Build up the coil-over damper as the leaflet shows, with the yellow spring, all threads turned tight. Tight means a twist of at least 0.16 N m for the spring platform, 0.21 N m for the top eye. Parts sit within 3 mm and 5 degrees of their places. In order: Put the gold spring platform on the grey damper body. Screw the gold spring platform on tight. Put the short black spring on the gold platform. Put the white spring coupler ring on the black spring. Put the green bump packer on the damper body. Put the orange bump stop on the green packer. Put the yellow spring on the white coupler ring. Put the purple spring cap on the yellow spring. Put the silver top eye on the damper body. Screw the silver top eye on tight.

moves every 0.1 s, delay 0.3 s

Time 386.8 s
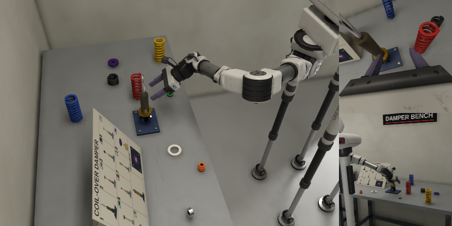C547 R478755523421561491489500599074e567685456

R479488548500499503500e474503543
R475495547500499503500e475510544
R471502543499499503500e477514545
R467512535499499503500e480519542
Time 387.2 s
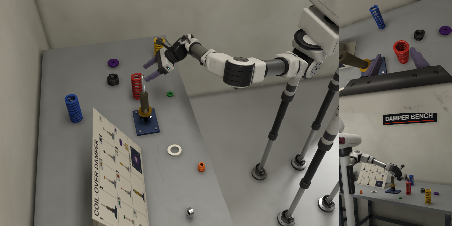C547 R471747544419558489487500599077e554684472

R464522528500500503500e483526537
R462530519500500503500e487528532
R462535512500500503500
R465537507500500503500
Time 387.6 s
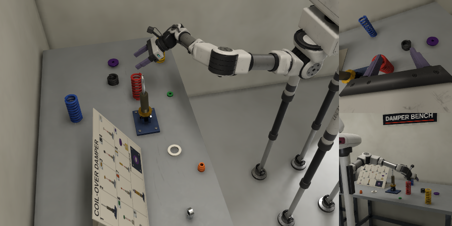C547 R459748562418555487485501599077e544690491

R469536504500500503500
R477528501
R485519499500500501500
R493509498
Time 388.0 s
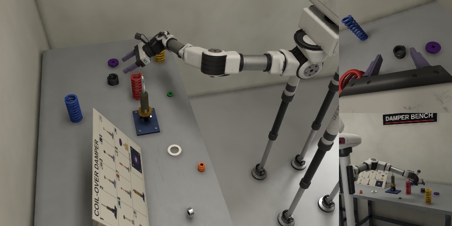C547 R443762569416552486484500599077e539703505

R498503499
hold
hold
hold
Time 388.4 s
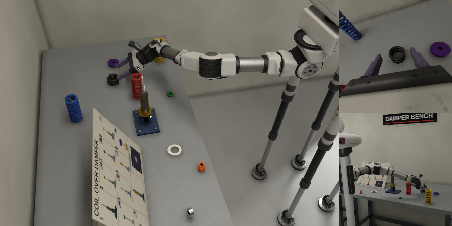C547 R436771570415551486484500599077e539711510

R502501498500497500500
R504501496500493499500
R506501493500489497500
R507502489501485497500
